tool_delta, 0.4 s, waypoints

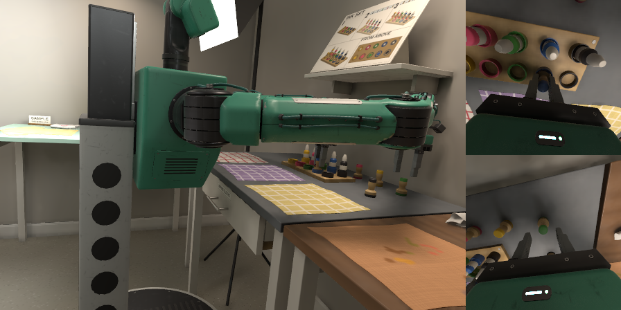R 563 160 923, -1 100 0, 33 0 -95, 52. L 345 188 1106, 0 100 1, 32 1 -95, 21. Base. Camera 1040, 1 17 99, 100 -8 0

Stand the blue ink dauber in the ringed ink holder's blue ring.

R500500500500500500500 L499500500500500500519
